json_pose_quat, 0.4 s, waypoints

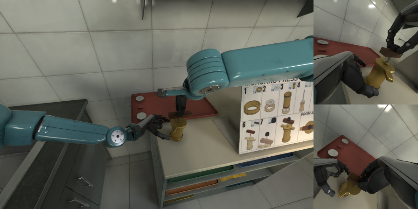R 475 -156 165, -1 1 -100, 97 -25 -1, 16, tips 14 30 124, 23 60 125, 6 62 125. L 483 -115 56, -22 -88 -42, -97 25 -1, 52, tips 15 -1 124, 15 -93 125, 6 -43 74. Base. Head -10 40. Camera 182 -14 457, 75 -13 -64, -17 -98 0
{"right": {"position": [0.475, -0.156, 0.165], "rotation": [0.005, -0.791, -0.611, 0.001], "gripper": 0.016, "thumb": [0.014, 0.030, 0.124], "index": [0.023, 0.060, 0.125], "middle": [0.006, 0.062, 0.125]}, "left": {"position": [0.483, -0.115, 0.056], "rotation": [0.422, 0.516, -0.667, 0.333], "gripper": 0.052, "thumb": [0.015, -0.001, 0.124], "index": [0.015, -0.093, 0.125], "middle": [0.006, -0.043, 0.074]}, "base": [0.000, 0.000, 0.000], "head": [-0.175, 0.699]}

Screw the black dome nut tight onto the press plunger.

{"right": {"position": [0.475, -0.157, 0.150], "rotation": [0.003, -0.864, -0.504, 0.004], "gripper": 0.000, "thumb": [0.018, 0.058, 0.113], "index": [0.022, 0.048, 0.120], "middle": [0.006, 0.048, 0.119]}, "left": {"position": [0.484, -0.115, 0.055], "rotation": [0.426, 0.514, -0.670, 0.327], "thumb": [0.016, -0.001, 0.124], "middle": [0.006, -0.043, 0.075]}, "base": [0.000, -0.001, 0.000]}
